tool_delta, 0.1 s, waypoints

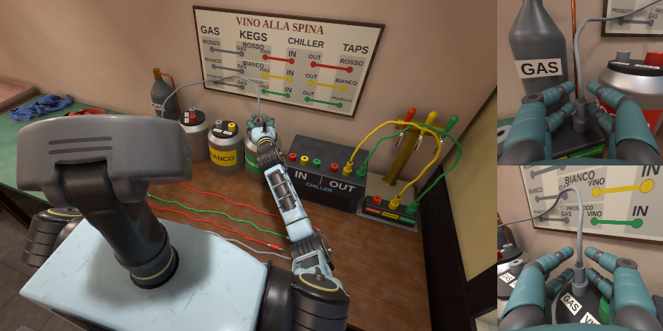R 36 547 794, -12 2 99, 99 0 12, 14, tips 18 -16 131, 19 14 130, -19 16 131, -19 -17 131. L -380 642 917, 59 3 80, 80 2 -60, 15, tips 19 17 130, 19 -15 130, -19 -16 131, -19 18 131. Base. Camera 806, 0 70 71, 100 1 0

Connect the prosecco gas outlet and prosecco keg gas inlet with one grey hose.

R502496474500499501514t500495500i500507501m500506501r500494501 L502501472500500500514t500505501i500493501m500495500r500503500 B500500500
